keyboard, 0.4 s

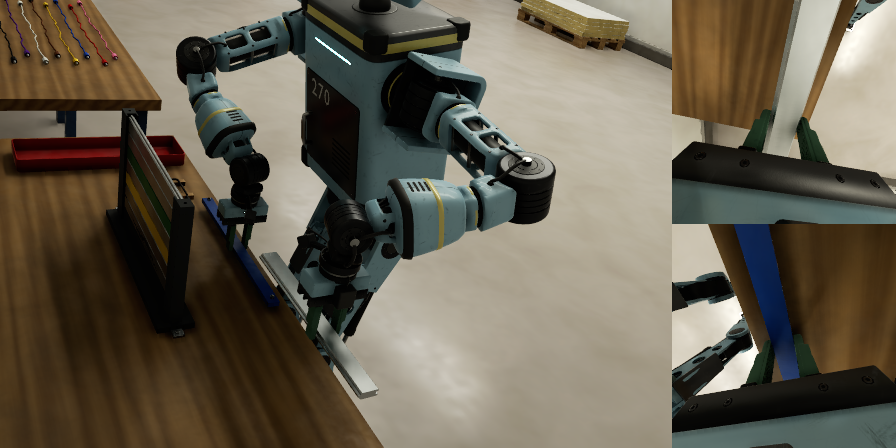R -65 914 1433, -1 100 1, -88 -1 -47, 28. L 126 739 937, 0 100 0, 88 0 48, 38. Base. Camera 946, 10 49 87, 98 -20 0

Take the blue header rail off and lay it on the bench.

R> a1 f21 x27 L> x38
